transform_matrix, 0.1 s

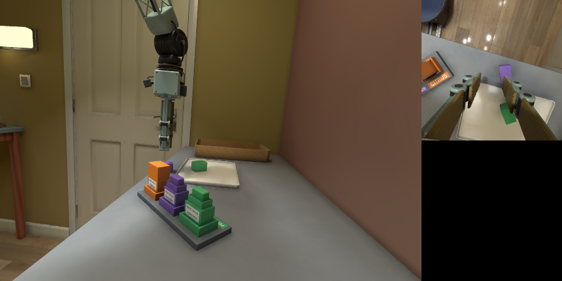R 816 230 124, -1 -1 -100, 65 76 -1, 51. Base. Camera 441 -385 252, 69 71 -15, 72 -69 8
matrix: -0.758 0.652 -0.012 0.816 0.652 0.758 -0.005 0.230 0.006 -0.012 -1.000 0.124; gripper: 0.051
base: 0.000 0.000 0.000

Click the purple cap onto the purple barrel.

matrix: -0.846 0.533 -0.001 0.833 0.533 0.846 0.007 0.255 0.004 0.005 -1.000 0.104
